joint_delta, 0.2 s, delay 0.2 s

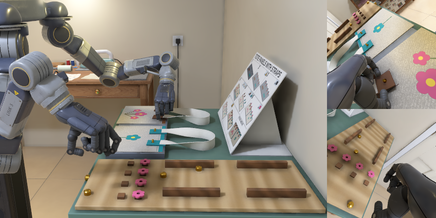R joints 79 34 -30 112 46 -107 -22, 371 -440 128, 0 0 -100, 100 0 0, 30, tips 16 16 107, 16 78 108, 6 44 74, -10 40 66, -21 39 59. L joints 36 51 -58 73 77 -94 -69, 487 141 22, -5 4 -100, 9 99 4, 21, tips 16 -22 107, 17 -70 108, 6 -45 63, -10 -43 56, -22 -42 51. Torso joints 532. Base. Camera 571 -1152 473, -5 95 -30, 100 5 -1

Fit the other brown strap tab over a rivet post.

R500500500500500500500501t500500500i500500500m500500500r500500499l500500499 L527475501538473529568501t500501500i500499500m500500501r500500500l500500500 B500500500
